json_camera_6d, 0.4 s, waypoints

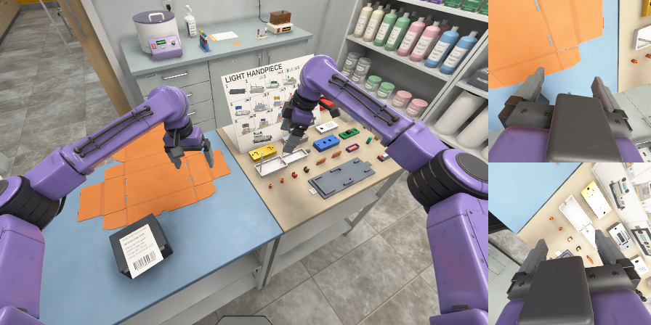R 135 -79 666, -21 64 74, 5 -75 66, 94. L -152 1 649, 11 66 74, 99 -3 -12, 94. Base. Head 0 49. Camera 629, 0 -66 -75
{"right": {"position": [0.135, -0.079, 0.666], "rotation": [-0.977, -0.174, -0.122, 0.050, -0.748, 0.662], "gripper": 0.094}, "left": {"position": [-0.152, 0.001, 0.649], "rotation": [0.055, -0.749, 0.661, 0.993, -0.032, -0.118], "gripper": 0.094}, "base": [0.000, 0.000, 0.000], "head": [0.001, 0.849]}

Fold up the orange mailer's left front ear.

{"right": {"position": [0.134, -0.079, 0.666], "rotation": [-0.977, -0.173, -0.122, 0.050, -0.749, 0.661], "gripper": 0.094}, "left": {"position": [-0.153, 0.001, 0.648], "rotation": [0.055, -0.749, 0.661, 0.993, -0.032, -0.118], "gripper": 0.094}, "base": [0.000, 0.000, 0.237], "head": [0.001, 0.849]}
